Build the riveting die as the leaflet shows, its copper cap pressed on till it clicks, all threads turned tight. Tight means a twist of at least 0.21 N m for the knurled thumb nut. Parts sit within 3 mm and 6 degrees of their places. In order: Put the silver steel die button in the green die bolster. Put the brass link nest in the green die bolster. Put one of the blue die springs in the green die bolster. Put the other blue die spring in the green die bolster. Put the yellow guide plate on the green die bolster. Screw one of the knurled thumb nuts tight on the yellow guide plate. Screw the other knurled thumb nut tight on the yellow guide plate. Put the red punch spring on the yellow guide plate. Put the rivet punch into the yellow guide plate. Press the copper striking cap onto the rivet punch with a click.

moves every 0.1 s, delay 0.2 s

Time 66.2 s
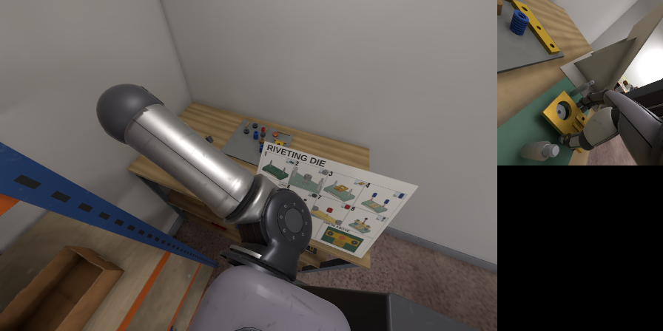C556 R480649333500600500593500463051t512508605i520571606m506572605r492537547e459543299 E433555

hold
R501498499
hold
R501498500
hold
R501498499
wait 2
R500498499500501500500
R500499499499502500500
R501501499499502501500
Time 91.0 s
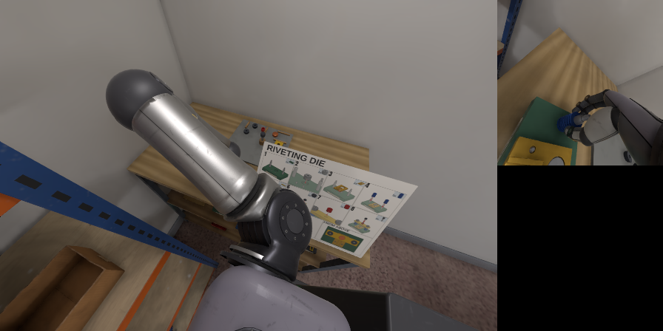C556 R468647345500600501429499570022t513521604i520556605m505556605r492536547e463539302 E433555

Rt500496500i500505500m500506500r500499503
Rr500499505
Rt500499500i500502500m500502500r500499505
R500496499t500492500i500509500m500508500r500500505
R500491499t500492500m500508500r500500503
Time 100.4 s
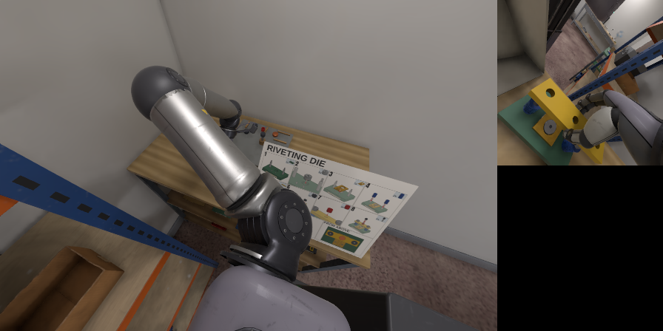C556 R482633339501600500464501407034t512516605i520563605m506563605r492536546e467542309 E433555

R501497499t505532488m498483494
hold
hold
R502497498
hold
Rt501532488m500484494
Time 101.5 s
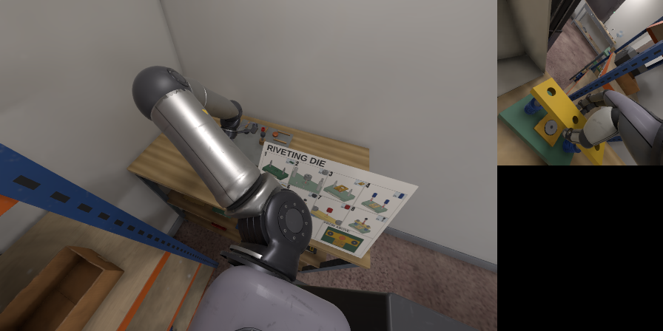C556 R483633339501600500463501407034t514517605i520563605m505563605r492536546e467542310 E433555

R501500499
R501500498500498500500
R500500498
R500502498
R500504498t501532489
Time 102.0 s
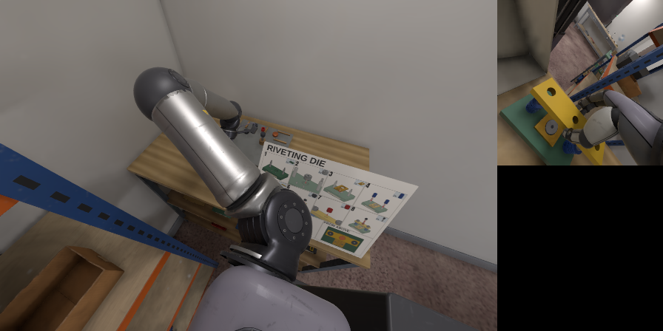C556 R483634339500600500467500405034t514517605i520563605m505563605r492536546e467542310 E433555

R500507499
R500507499
R500507499
R500507498
R500507498
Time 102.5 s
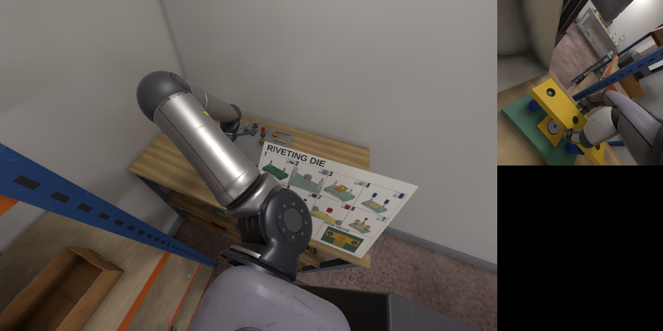C556 R483637339500600500468500405034t513516605i520563605m505563605r492536546e467545311 E433555

R500506498
R501506499
R501505499
R500503499
hold
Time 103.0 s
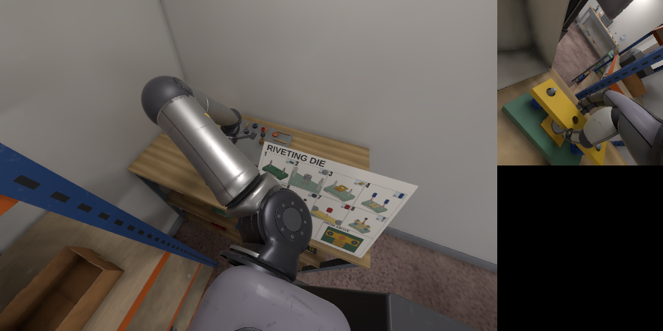C556 R483641339500600500468500405034t513516605i520563605m505563605r492536546e467547313 E433555

Rt500532489m500485495
R500499499
hold
R500501499t499525492i499487497m500488496
R501500499t500509498i500496499m500496499
R501499499t500499500i500501500m500501500
Rt500498500i500502500m500502500
Rt500497500i500503500m500503500
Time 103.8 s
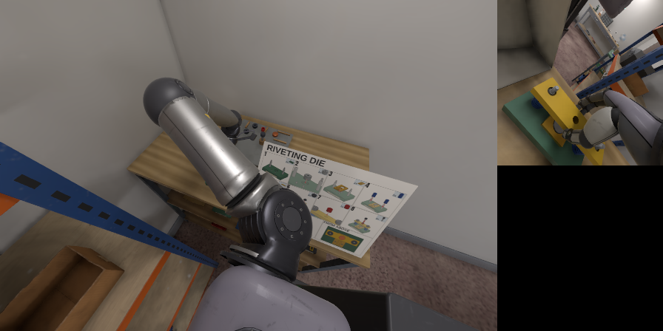C556 R483643340500600500468500405035t513516604i520563605m505563605r492536546e467548314 E433555

Rt500496500i500504500m500504500
Rt500493500i500507500m500507500r500499504
Rt500496500i500503500m500504500
Rm500501500r500499504
Ri500498500r500499505
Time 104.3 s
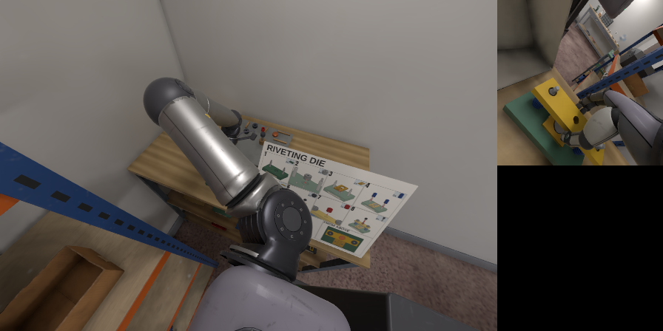C556 R483642340500600500468500405048t513509605i520570605m505570605r492535548e467548313 E433555

R499499499t499501500
Rr500499504
hold
hold
R500495499
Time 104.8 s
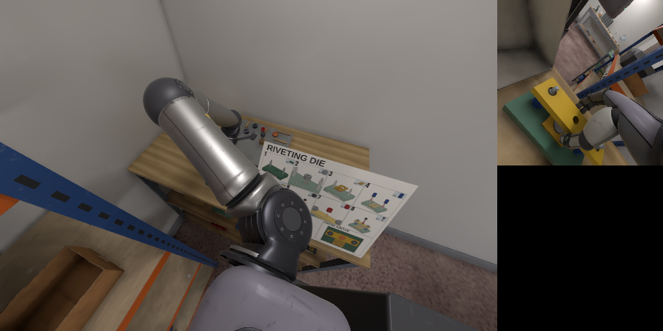C556 R483642340500600500468500405047t512509604i520569605m505569605r492534555e467548313 E433555

R500489499t501507500i500497500m500497500
R501483502500503500500t500502500i500498500m500498500
R502479507500507500500t501509499i500496499m500495499r500500499
R504481514500512500500t500499500i501500500m500499500r500500501
R505486521500517500500t500498500i500501500
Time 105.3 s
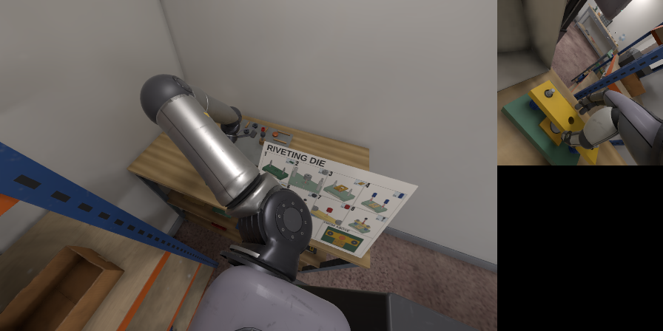C556 R483638341500600500465500406040t513513604i520567605m505567605r492534555e467545313 E433555

R506492525500520500500m500502500r500500501
R507495526500522500500
R507498526500522500500
R507499526500522500500
R506501526501522500500
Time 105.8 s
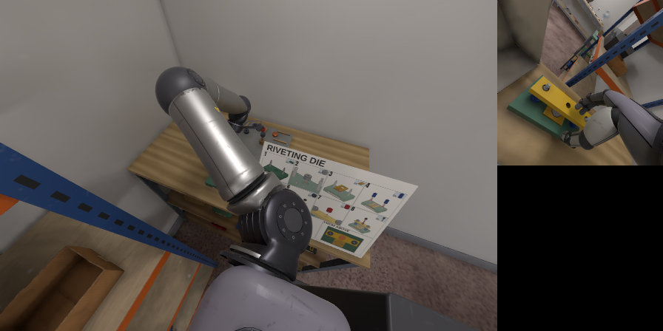C556 R485634351500600500439500421043t513512604i520567605m505567605r492534556e474546318 E433555

R506501526501522500500
R506502526501522500500
R507502526500522500500
R507502526500522500500
R506502526501522500500
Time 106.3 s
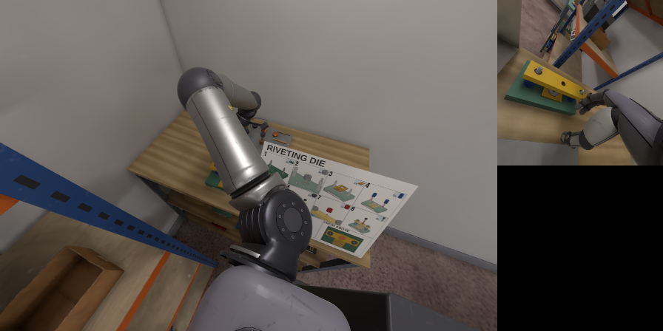C556 R488635362500600500418500443043t513512604i520567605m505567605r492534556e479548323 E433555

R506502526501522500500
R506502526501522500500e516504509
R507502526500522500500
R506502526501522501500
R506502526501523500500
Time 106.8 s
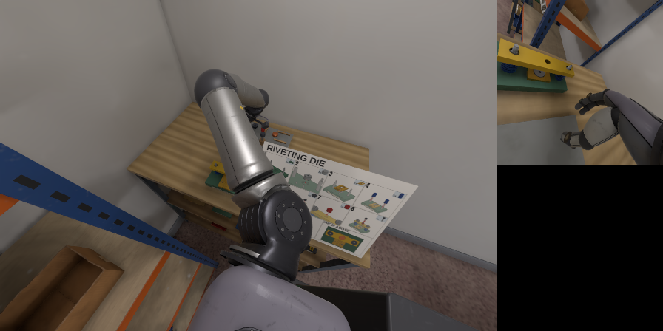C556 R491636375501600500403500475043t513512604i520567605m505567605r492534556e485551328 E433555

R506502526501522500500
R506502526500522500500
R507502526500522500500
R507502526501522500500
R506502526501522500500
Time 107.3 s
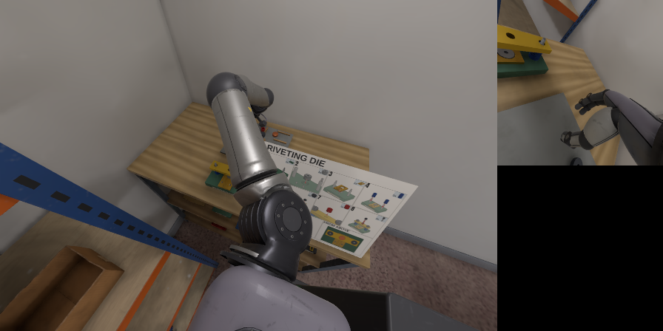C556 R494637387500600499400500509043t513512604i520567605m505567605r492534556e490554331 E433555

R506503526501522500500
R506504526500522500500
R506505526501522500500
R506507526501522500500
R506509525501522500500
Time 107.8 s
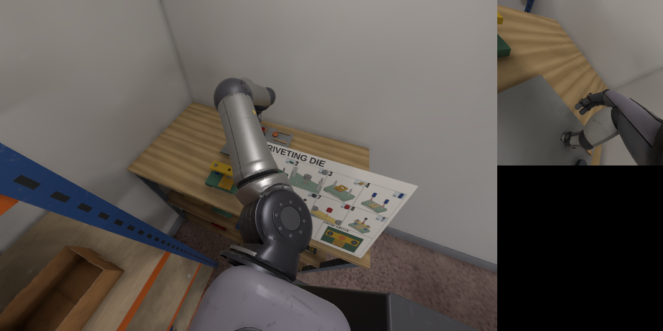C556 R497639400500600499411500545043t513512604i520567605m505567605r492534556e494559333 E433555

R505512524501520500500
R505516519500516500500
R503518513501512500500
R502517506
R501513502
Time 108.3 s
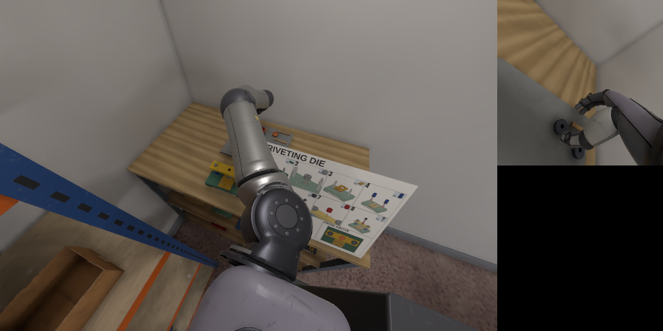C556 R499645410500600499426501567043t513512604i520567605m505567605r492534556e496565335 E433555

R500509499
R500506499500500500500
hold
R500501499
hold
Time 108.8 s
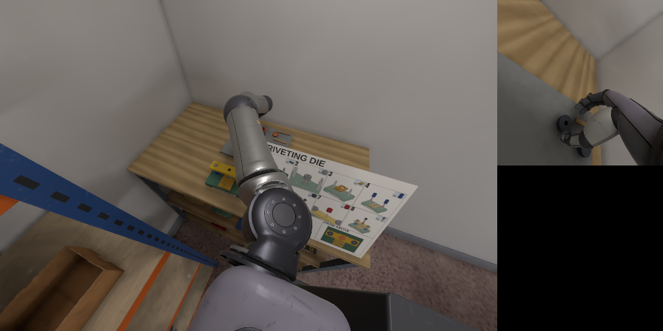C556 R499650411500600500429500570043t513512604i520567605m505567605r492534556e497570335 E433555

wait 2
R500503498t500503500i500499500m500499500
R500508498t500508499i500496500m500497500r500500498
R499512499t500503500i500499500m500499500r500500499
R499513499t500499500i500499500m500499500
R499511499r500500501
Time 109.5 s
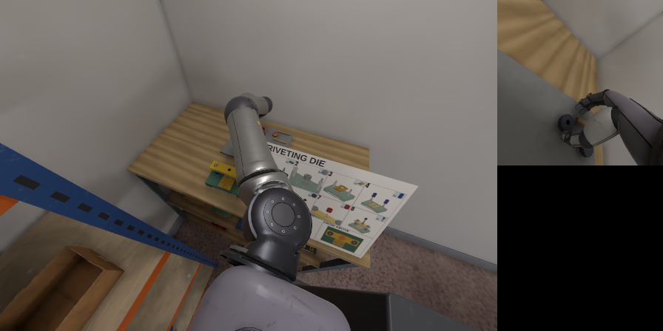C556 R499652411500600500429500570040t513514604i520566605m505567605r492534556e498571335 E433555

R500508499
hold
hold
R500499498
hold
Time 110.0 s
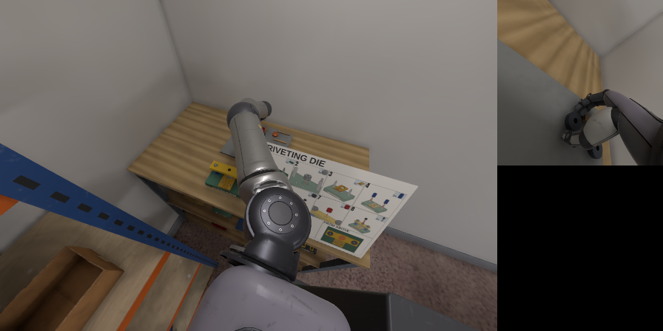C556 R499657411500600500429500570039t513513604i520565605m505566605r492534556e499575336 E433555

hold
R500499499t500504500i500496500m500496500
Rt500505500i500495500
Ri500495500m500496500
Rt500504500i500495500m500496500
Rt500504500i500495500m500496500
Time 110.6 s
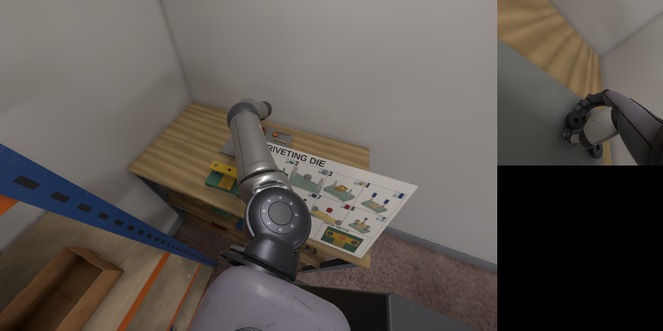C556 R499657411500600500429500570033t513517604i520562605m505562605r492534556e499575336 E433555

Rt500504500i500495500m500496500
Rt500504500i500495500m500496500
Rt500499500i501500500m500496500
Rm500495500
Rt500505499i500496499m500499500
Rt501513497i499493498m500498498r500500498
